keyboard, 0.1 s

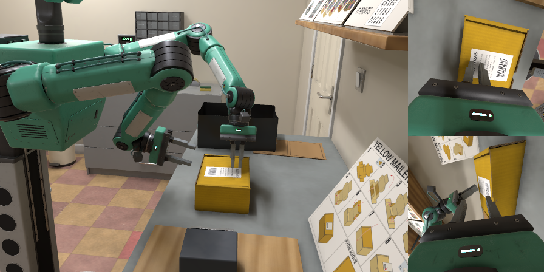R -34 426 1076, 97 24 -11, -24 97 3, 46. L 113 453 1073, -4 94 -34, -99 0 11, 12. Base. Camera 565, 1 32 95, 100 -2 0

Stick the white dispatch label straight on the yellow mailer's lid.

R> a3 r7 s15 l1 z18 L> a15 f1 w1 z18
